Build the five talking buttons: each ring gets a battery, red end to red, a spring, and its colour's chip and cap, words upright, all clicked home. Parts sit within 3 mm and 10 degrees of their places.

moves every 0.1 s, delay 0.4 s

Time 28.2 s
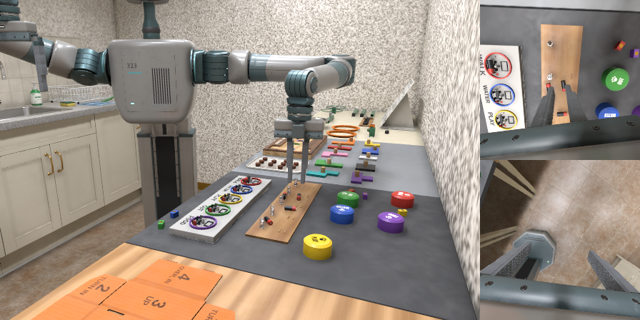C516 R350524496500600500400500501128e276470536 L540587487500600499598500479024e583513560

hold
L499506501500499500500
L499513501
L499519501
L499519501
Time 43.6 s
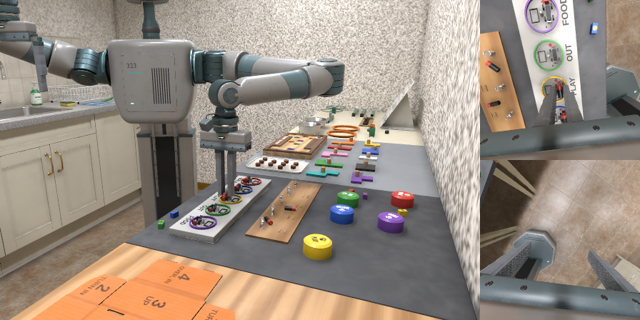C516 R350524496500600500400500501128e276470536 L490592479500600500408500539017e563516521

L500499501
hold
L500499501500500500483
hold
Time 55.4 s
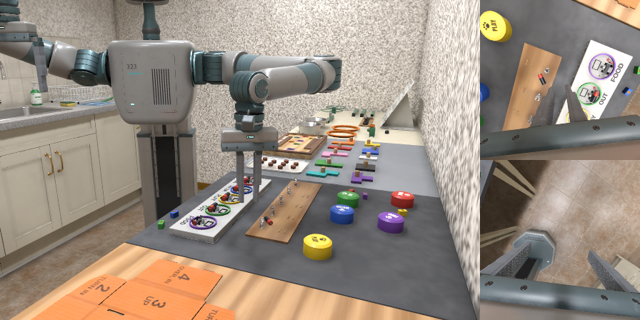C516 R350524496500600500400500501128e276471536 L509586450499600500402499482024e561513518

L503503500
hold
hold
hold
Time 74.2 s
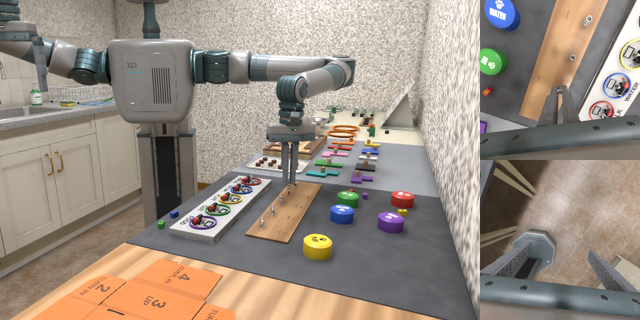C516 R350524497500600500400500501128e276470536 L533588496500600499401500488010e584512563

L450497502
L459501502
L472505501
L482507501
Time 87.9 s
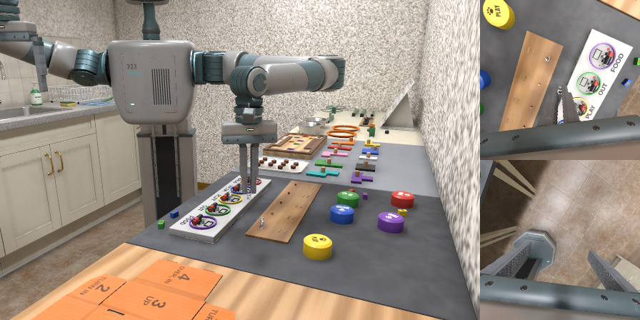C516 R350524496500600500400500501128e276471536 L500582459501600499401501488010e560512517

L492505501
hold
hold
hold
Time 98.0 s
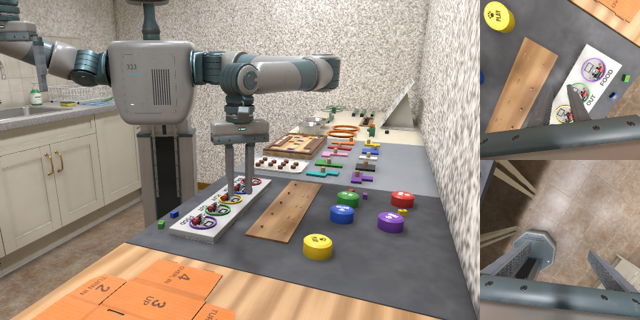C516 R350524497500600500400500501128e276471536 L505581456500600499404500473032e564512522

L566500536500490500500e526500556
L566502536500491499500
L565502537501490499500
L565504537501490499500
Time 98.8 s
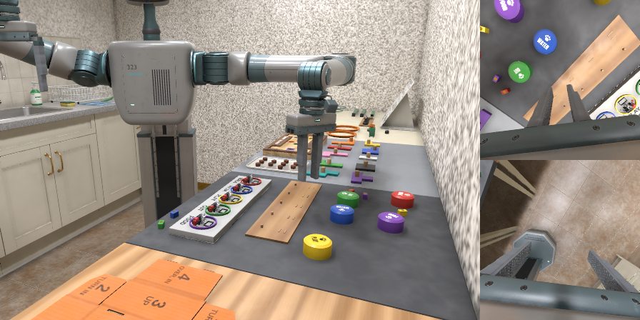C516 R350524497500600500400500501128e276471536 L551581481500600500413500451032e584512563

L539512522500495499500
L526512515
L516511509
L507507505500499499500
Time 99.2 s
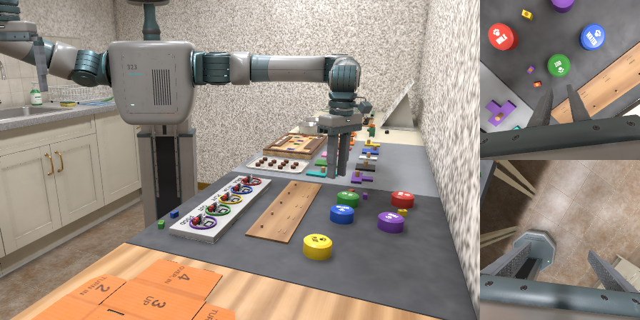C516 R350524497500600500400500501128e276471536 L572584493499600500419499442032e587512578

hold
hold
L499498501500500500500
hold
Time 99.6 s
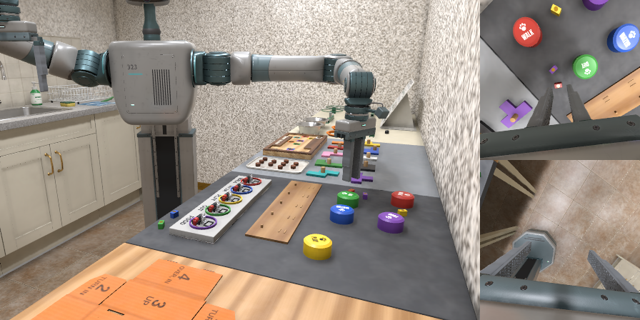C516 R350524496500600500400500501128e276471536 L581589498500600500421500439032e587512582

hold
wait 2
L498499500
L498498500
hold
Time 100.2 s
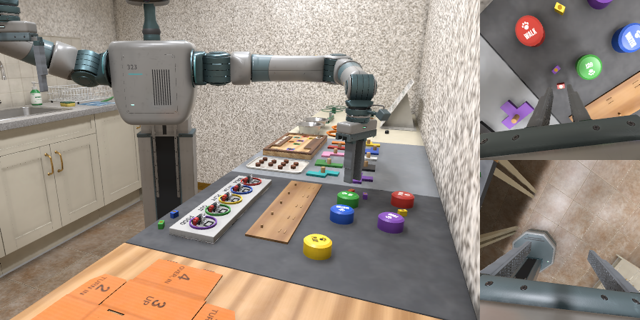C516 R350524496500600500400500501128e276471536 L582589498500600500421500439032e587512583

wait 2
L499506501
L498513501500499500500
L498519501
L499519501
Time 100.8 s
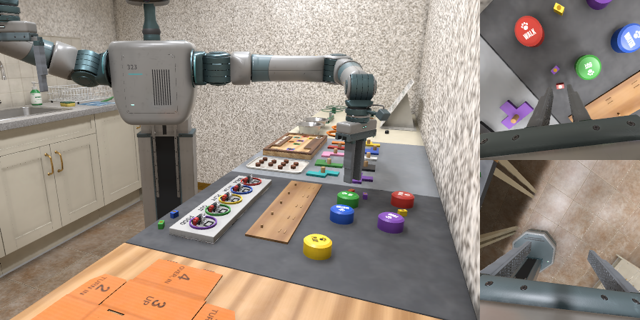C516 R350524496500600500400500501128e276471536 L582589498500600500421500439032e587512582

L499515501
L499510501
L499505501
L499502501
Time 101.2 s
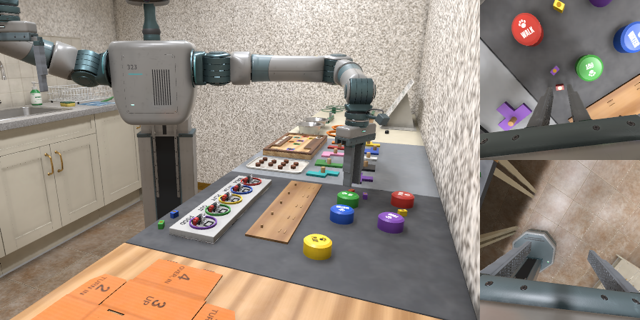C516 R350524496500600500400500501128e276471536 L581594498500600500422500438032e587512581

hold
hold
L499499501500500500468
hold
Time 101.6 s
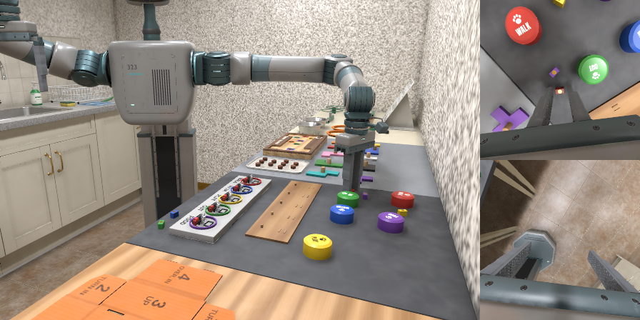C516 R350524496500600500400500501128e276471536 L581598498500600500422500438032e587513581

hold
hold
hold
hold
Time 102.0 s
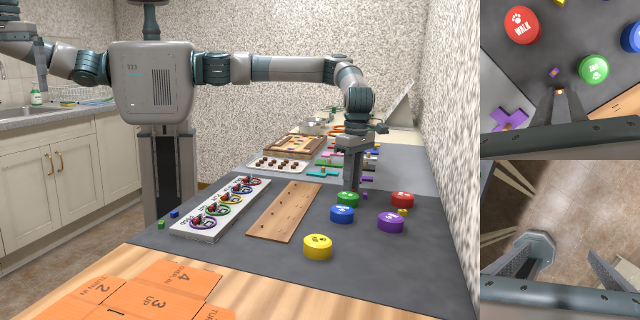C516 R350524496500600500400500501128e276471536 L581598498500600500422500438019e587513581

L499494501
L498488501499499500500
L488479503499497500500
L476472506500493500500
L459471510500490500500
L446473512501488500500
L436478514501487500500
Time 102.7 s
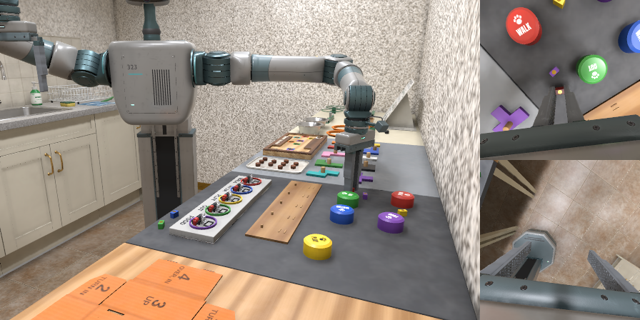C516 R350524496500600500400500501128e276471536 L580595498500600499422499437019e587512582

L433481514501487500500
L432485515500487501500
L431488516500487501500
L431491516500486501500
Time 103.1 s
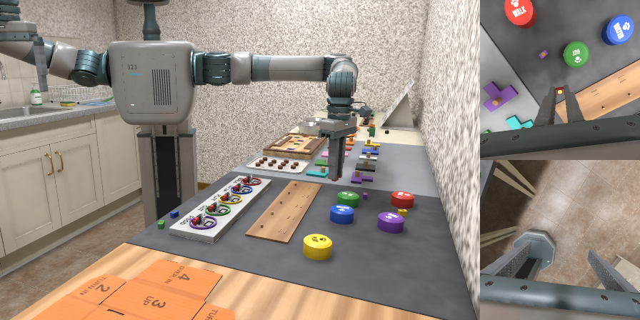C516 R350524497500600500400500501128e276471536 L564586501501600500431500427019e587511583

Re500501499 L431494515501486501500e496500466
L434498514501487501500e494499462
L438501513500488501500
L447505512500490501500
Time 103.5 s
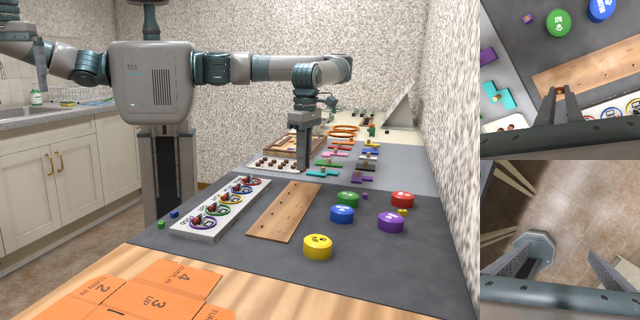C516 R350524496500600500400500501128e276471536 L541582506501600499444500417019e587512578

L457509511500492501500
L471511508
L483511505
L492508503
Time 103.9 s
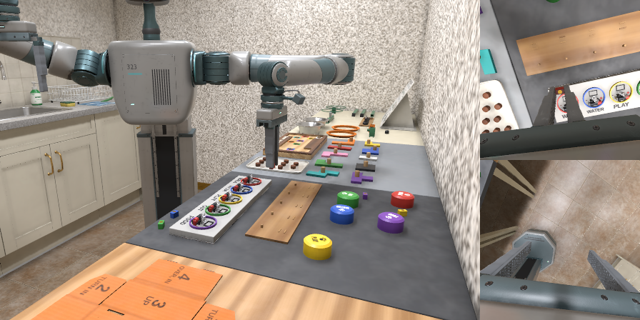C516 R350524496500600500400500501128e276471536 L519582510501600500457500410019e584512564

hold
L499500501
hold
hold
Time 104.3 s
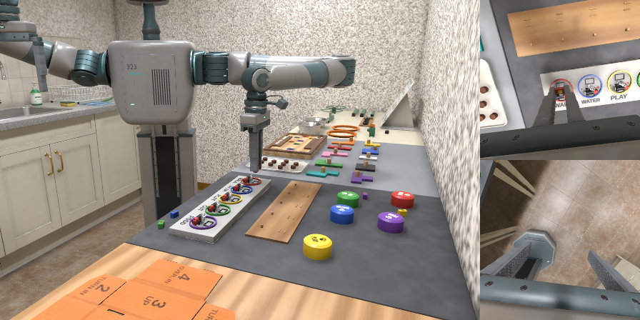C516 R350524496500600500400500501128e276471536 L511586512500600500461500408019e583513558

hold
hold
L501499501
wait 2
L500500501
hold
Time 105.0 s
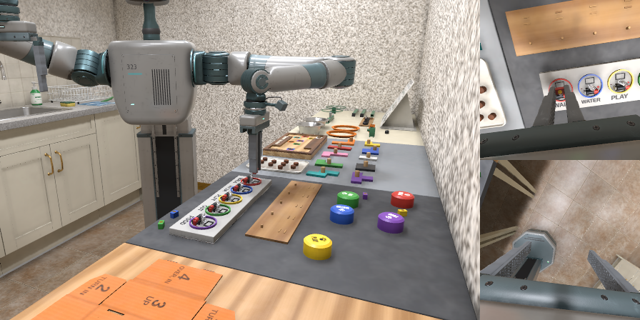C516 R350524496500600500400500501128e276471536 L511586512500600500461500408019e583513558

hold
L499505500500499500500
L499510500
L499514501
L500514501
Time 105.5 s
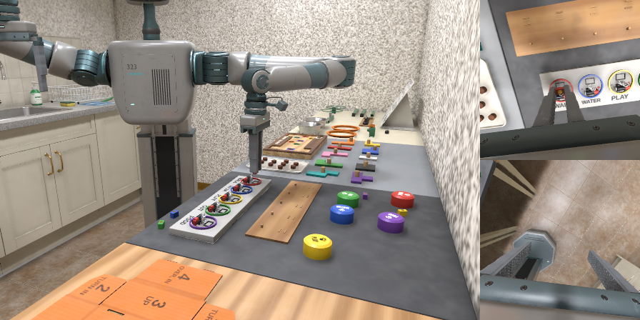C516 R350524496500600500400500501128e276471536 L512586512500600500461500408019e583513558

L500511501
L500509501
L499508501
L499509501
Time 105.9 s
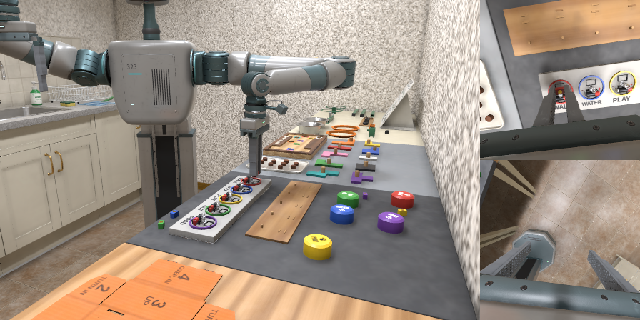C516 R350524496500600500400500501128e276471536 L511590512500600500461500408019e583515558

L500510501
L500512501
L500513501
L500512501
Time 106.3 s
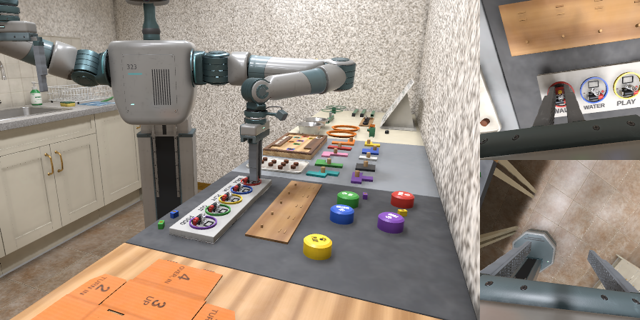C516 R350524496500600500400500501128e276471536 L511593512500600500461500408019e582516557

L500509501
L500504501
L500501501
L500498501
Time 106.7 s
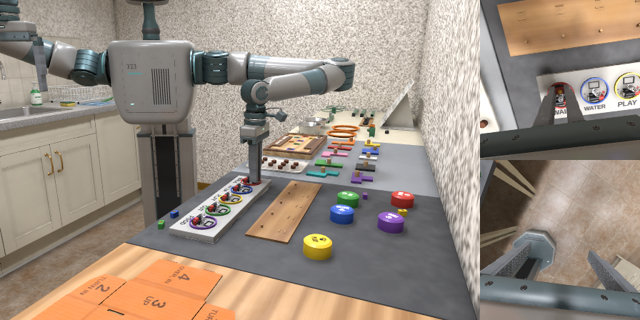C516 R349524497500600500400500501128e276471536 L511594512501600499461499408019e582516557

L500497501
hold
hold
L500499501
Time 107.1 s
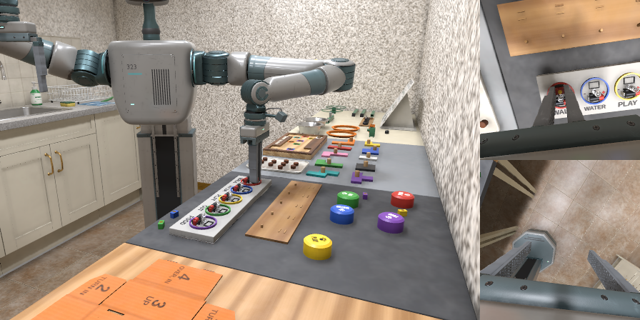C516 R350524496500600500400500501128e276471536 L511594512500600500461500408019e582516557

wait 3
L499499501500500500510
L500499501500500500509
hold
hold
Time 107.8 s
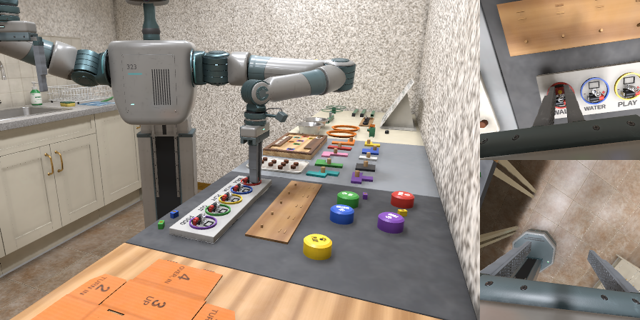C516 R350524496500600500400500501128e276471536 L511594512500600500461500408019e582516558

L499499501
L499491501
L498480500500500500504
L492472493500501500500
L482471485500502500500
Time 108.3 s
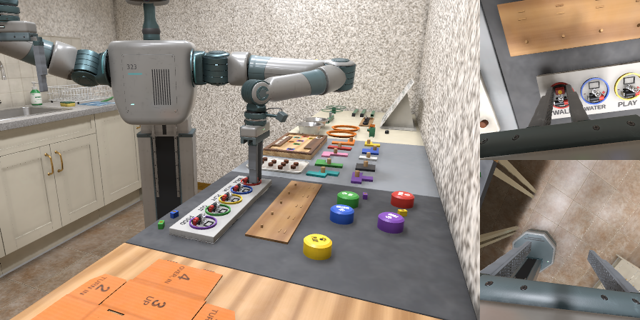C516 R350524496500600500400500501128e276471536 L512594512500600500461500408028e582516558

L469475472500504500500
L458481461501505500500
L451487454500505500500
L448492451500505500500e457499428
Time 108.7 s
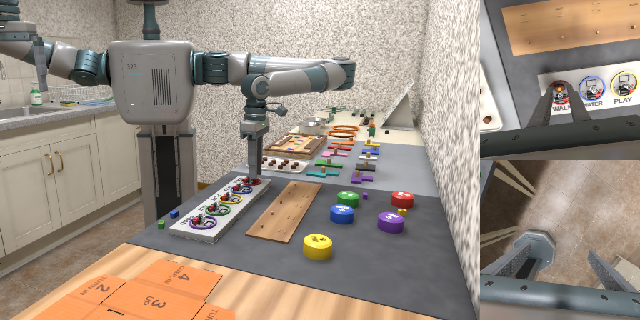C516 R350524497500600500400500501128e276471536 L510587511500600500461500408032e581514554

L447495452499505500500e455499434
L447498452500506500500e452498438
L447501452499506500500
L448504451499505500500
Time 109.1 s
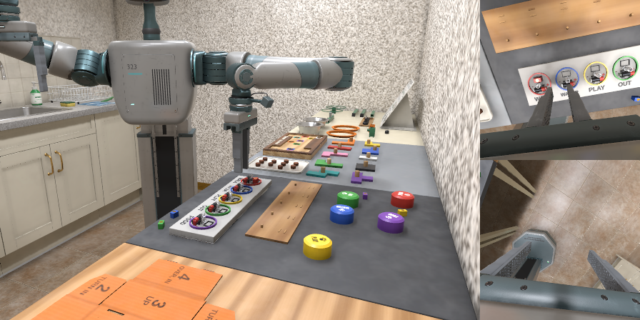C516 R350524496500600500400500501128e276471536 L496581497500600500456500410032e570514531

L450507453499505501500
L454510457499505501500
L461513464499504501500
L469515470499503500500
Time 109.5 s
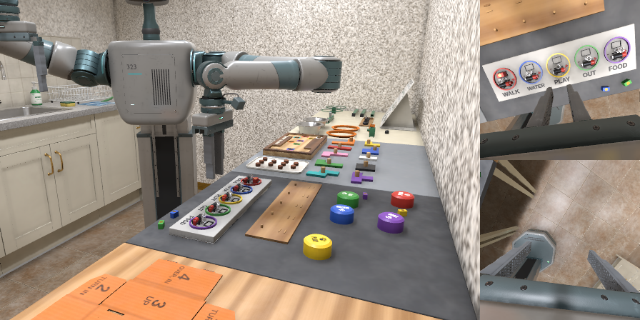C516 R350524496500600500400500501128e276471536 L480581482501600501451501413032e558514515

L479516480499502500500
L488514488
L495510495
hold
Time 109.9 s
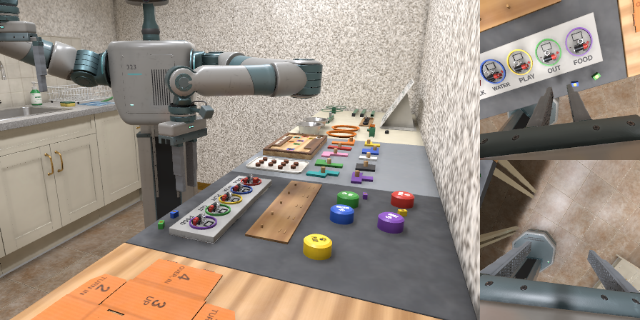C516 R349524496500600500400500501128e276471536 L462584465500600501445501416032e538517498

hold
hold
hold
hold
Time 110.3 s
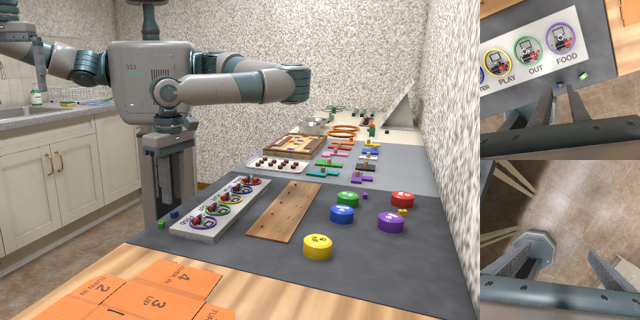C516 R349524496500600500400500501128e276471536 L457589460501600501444501417032e534519496

hold
L501499502
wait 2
L501499501
hold
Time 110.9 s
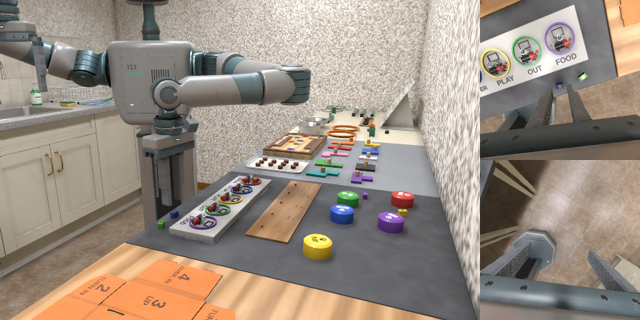C516 R349524496500600500400500501128e276471536 L457589460500600500444500417032e534519496

hold
L501506501
L501513500
L502519501
L501519501
L501515501
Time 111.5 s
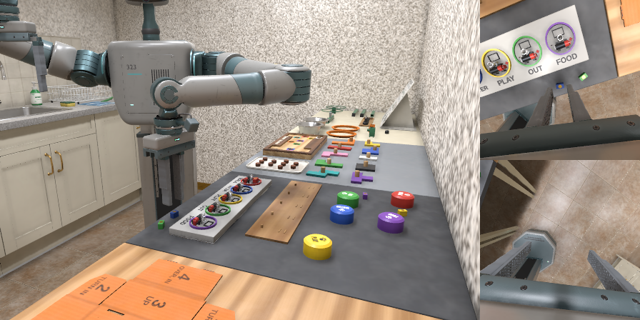C516 R349524496500600500400500501128e276471536 L458590460500600500444500417032e534519496

L500511501
L500506501
hold
hold
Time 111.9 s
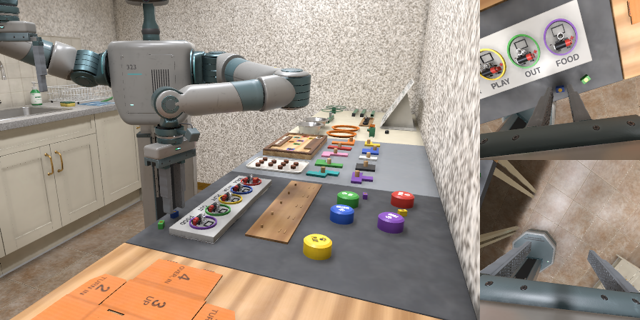C516 R349524496500600500400500501128e276471536 L458596460500600500444501417032e534523497

hold
L501499501500500500468
hold
hold
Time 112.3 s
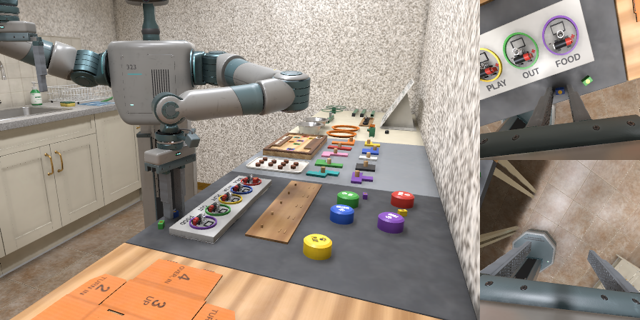C516 R349524496500600500400500501128e276471536 L458598460500600500444500417032e534524497

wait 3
L500495501
L502489502499500501500
L509480507499499501500e511487505
L519473514499497500500
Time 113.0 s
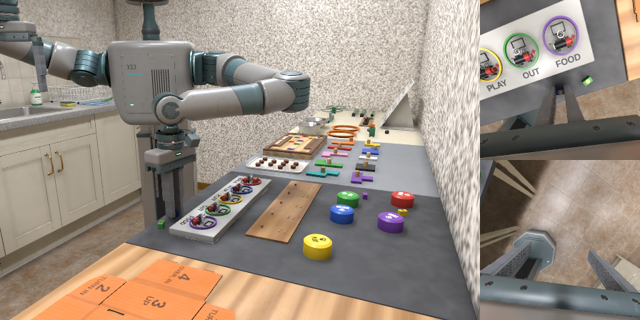C516 R349524496500600500400500501128e276471536 L458598460500600500444501417019e534524497

L533472524500496500500
L543474532500494500500
L551479537501494500500
L553482540501494500500
